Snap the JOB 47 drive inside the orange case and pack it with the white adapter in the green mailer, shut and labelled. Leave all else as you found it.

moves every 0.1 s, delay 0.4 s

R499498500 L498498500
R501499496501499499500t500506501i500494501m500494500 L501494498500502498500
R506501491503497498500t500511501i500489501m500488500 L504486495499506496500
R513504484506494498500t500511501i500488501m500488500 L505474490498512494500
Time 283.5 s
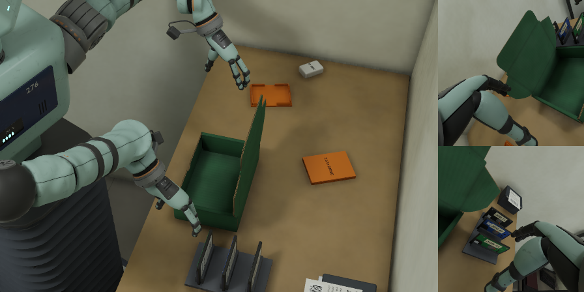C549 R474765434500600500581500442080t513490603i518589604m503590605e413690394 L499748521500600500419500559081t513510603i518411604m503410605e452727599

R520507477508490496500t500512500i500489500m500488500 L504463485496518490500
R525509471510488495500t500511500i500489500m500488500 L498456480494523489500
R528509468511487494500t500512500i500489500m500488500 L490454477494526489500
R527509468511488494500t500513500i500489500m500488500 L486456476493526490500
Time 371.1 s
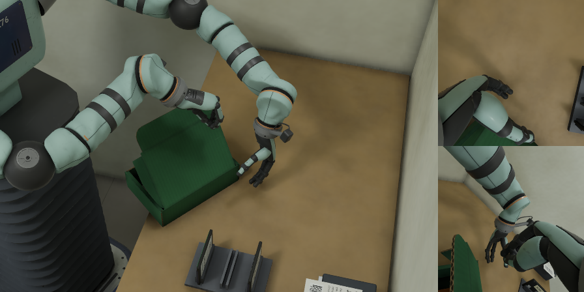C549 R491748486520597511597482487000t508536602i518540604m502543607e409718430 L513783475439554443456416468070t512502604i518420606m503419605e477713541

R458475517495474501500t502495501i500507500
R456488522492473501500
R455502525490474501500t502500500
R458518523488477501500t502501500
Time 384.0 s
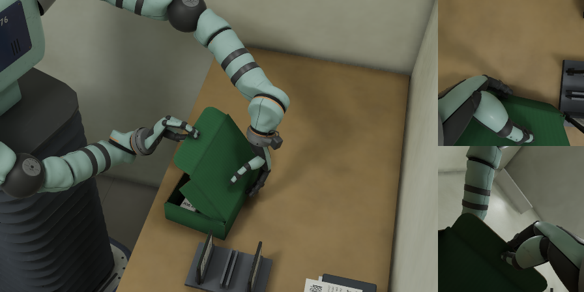C549 R482756482594503467503400498000t514536603i518545606m506545605e395746446 L509783468438555444449417476071t512502604i518420606m503419605e477714539

R499511499t502520490i497479489m497488493e495506512
R501510499500501499500t502519491e497504512
R502510498e499502512
R503508497t502519491i497480490m498490495e499501509 Lm497508499
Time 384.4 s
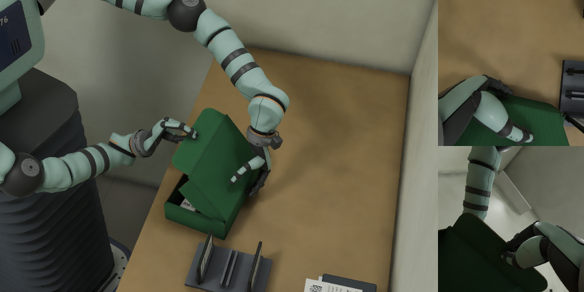C549 R481759483595501467501400500000t515536603i519545606m508545605e394748448 L509783468438555444449418476071t512502604i518420606m503418605e477714539

R503506497
hold
Rt503522490i497483492m500492496
Rt504522490 Lm497508500
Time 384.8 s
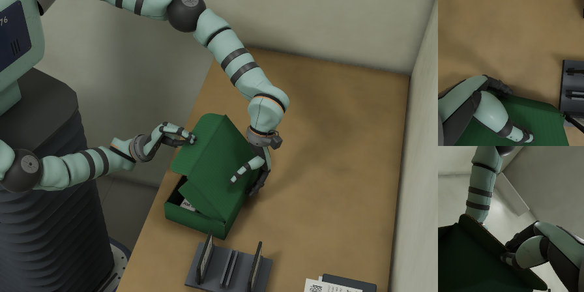C549 R480763483594499467499400500000t514534604i519544606m505545604e392750453 L509783468438555444449417476071t512502604i518420606m503419605e477714539

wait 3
R500497498502500505500 Lm497509500
R498493499503500508500
R499489498504500509500
R500486498504500508500t502517493i497487494m500495498
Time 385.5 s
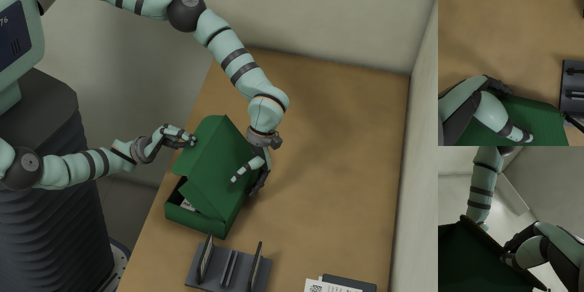C549 R480763483594499467499400500000t514533604i519544606m504545604e392750454 L509783468438555444449417476071t512502604i518420606m503419605e477714539

R499490499502500505500t500506498i499496498m500499499
R499496499t500499500i500501500m500501500
Rt500499500i500502500m500502500 Lm499505500
Rt500498500i500502500m500502500 Lm500504500
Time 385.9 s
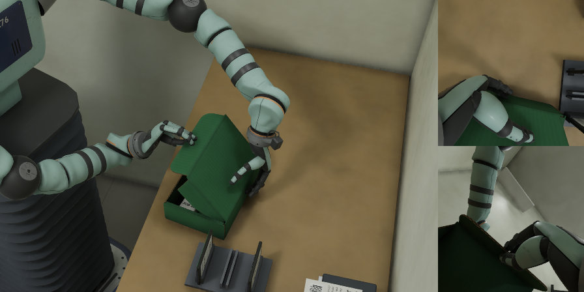C549 R480760483594510467509401496000t515533604i519543606m504544604e392750445 L509783468437555444449417476070t512502604i518420606m502420605e477714539

Rt500497500i500502500m500503500
Rt500494500i500506499m500506500 Lm500503500
Rt499491500i500512499m500511500 Lm501502500
Ri499512498m500512500 Lm501501500
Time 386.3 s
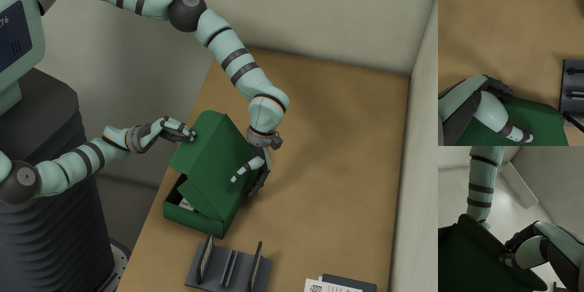C549 R480759483594513468512401495001t515532604i520546606m503546604e392749444 L509783468437555444450417476069t512502604i518420606m501422605e477714539

Rt499495500i499510498m500508500 Lm501500500
Rt499498500i498502500m500501501 Lm501498500
Ri499498501m500497501 Lm501496500
Ri499496501
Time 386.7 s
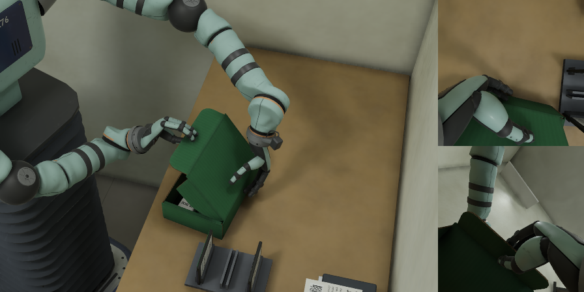C549 R480759483594513467512401495016t514525604i520554605m503554605e392749444 L509783468437554444450417475068t512502604i518420606m502424605e477714539

hold
R498498500 Lm500499500
R495496501501500502500i500498500m500498499
R491493503502500504500
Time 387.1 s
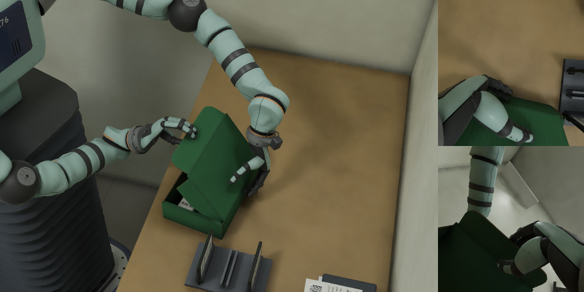C549 R480759483594513467512401495024t513522604i518559605m503558606e392749444 L509783468437554444450417475069t512502604i518420606m504421605e477714539

R486490505503500506500i500498500
R483489506504500509500i500499500
R486491505504500509500m500501500
R490493503503500507500i500501500
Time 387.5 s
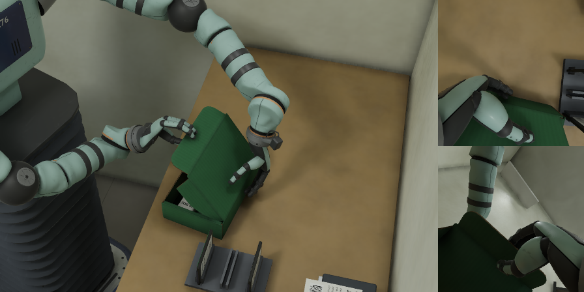C549 R479758484593516468515401494022t513522604i518557605m503557605e392750443 L509783468437554444450417475070t512502604i518420606m504420605e477714539

R494496502502500504500
hold
hold
hold
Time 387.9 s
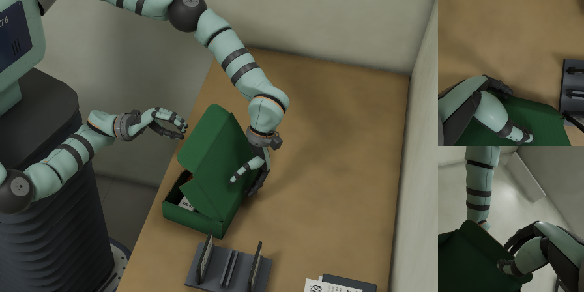C549 R474756486591528469526404489021t513522604i518556605m503556605e390751439 L509783468437554444450417475070t512502604i518420606m504420605e477714539

R502491498502500505500t500503500i500498500m500498500e505493496 L497498500501500501500
R506482497505501511500t500505500i500496500m500496500e508490493 L496498500
R509474496507501517500i500496500m500496500 L496498500501500501500
R512470495509500522500t500504500i500495500m500495500 L496499501501500502500
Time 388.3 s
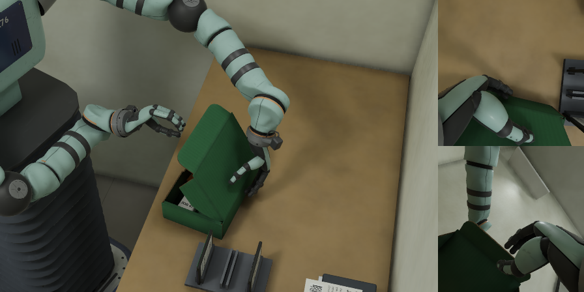C549 R473755486590532469530405487022t513522604i518557605m503557605e389751439 L509783468437554444450417475070t512502604i518420606m504420605e477714539

R512476495510497524500t500504500i500495500m500495500
R510485496510495523500t500504500i500495500m500495500e510488496
R509493496509493523500t500504500i500495500m500495500e510487495
R509498496509491523500t500504500i500495500m500495500e509487495
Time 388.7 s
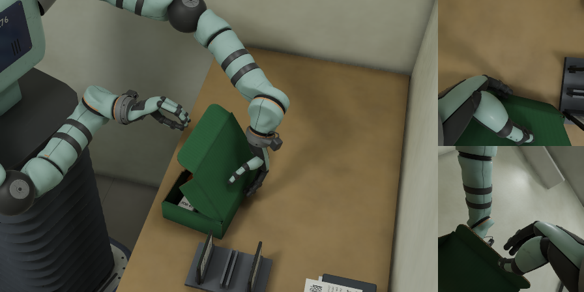C549 R476748485581552472548415479014t513526604i518553605m503553605e392748437 L508783468436554445452416474070t512502604i518420606m504420605e477714539

R509499496510491523500t500504500i500495500m500495500e509487496 Lm499500500
R509500496510491522500t500504500i500495500m500495500e511485498
R510502497509492521500t499505500e511484499
R510504496507493518500t500504498i499496498e513480496
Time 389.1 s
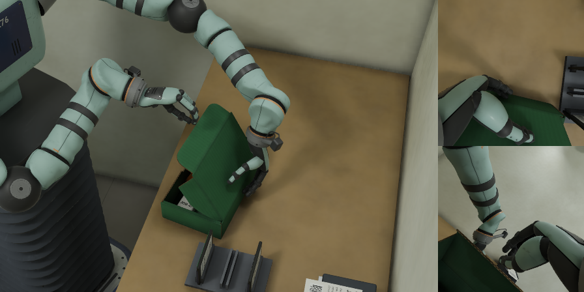C549 R481744484557581488577442474004t513531604i518548605m503548605e396743435 L508783468436553445452416474070t512502604i518420606m504420605e477714538

R508507496504496510500t501516493i498488495m501495497e510481491
R506509496502499503500t502521490i498485493m501493496e504489493 Lm499499500
R503505497t502512496i500491497m500496498e501496497
Rt501502499i501497499m500499500e500499499
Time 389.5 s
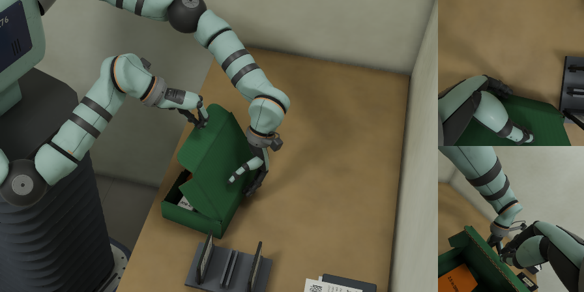C549 R485746483525596508595477480000t513535605i518543606m503542605e402734434 L508783468436553445452416474070t512502604i518420606m504420605e477714538

Ri500498499
hold
R498500500
R495505502500500498500t501504499 L497498501500501499500
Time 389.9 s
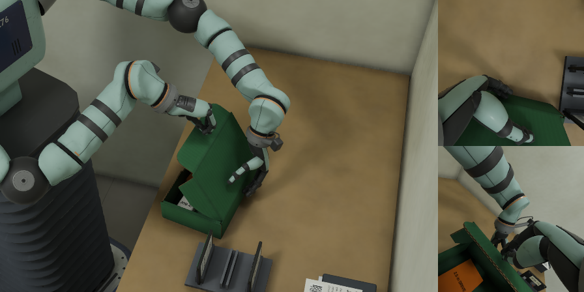C549 R488749481522597509596480481000t512537604i518542606m504541605e403732432 L508783468436553445452416474071t512502604i518420606m503419605e477714538

R492510503499500496500 L497498501500502498500m500501500
R490512502498500493500 L496498501499504497500
R490513502498500490500 L496498501499505495500
R491513503498500489500t500503499i500501500 L496499501499506494500
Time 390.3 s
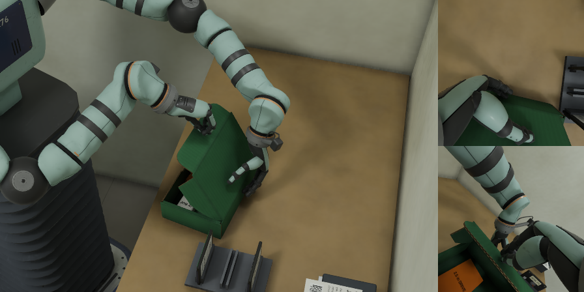C549 R487749482523597509596479481000t512534604i518540605m504541605e403732432 L508783468436554445452416474071t512502604i518420606m503419605e477714538

R492514503497500488500t502515493i499492496m500495498 L495499501499506493500
R491515503498500488500t504526484i498483490m500491494 L495499501500506492500
R491514503498500489500t505533478i497478486m501488493 L496499501500506491500
R491512503498500491500t506531480i497480487m500489493 L496499500500505492500
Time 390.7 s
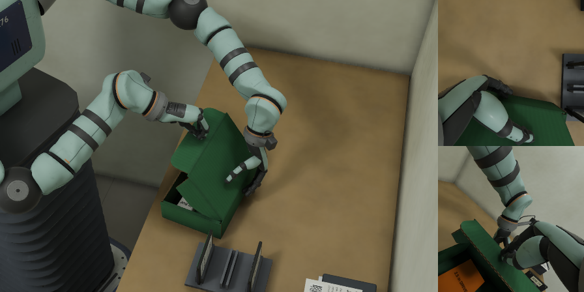C549 R484755483536593506592465481000t512536604i518541605m504541605e397739430 L507783468436558450444420479070t512502604i518420606m504419605e477713541

R492510503499500493500t505525485i498484490m499491494 L496499500500504493500
R494506501499500496500t505521490i499488494m500492496
Rt504516492i499491495m500494497 L498498500500501499500
Rt503511496i499493497m500495498
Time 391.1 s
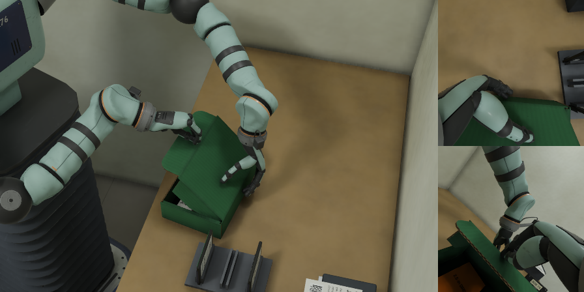C549 R481761484551586503585450483000t511540602i517537603m504541604e392745429 L506784469439565455433427485070t512502604i518420606m503419605e478711545

Rt504506498i500495498m501497499
R500498499t502499500i501500500m501499500
R503495498t502499500i501500500m500499500 L500498499500498503500
R507490496t501499500i501500500m500499500 L502497498500495507500
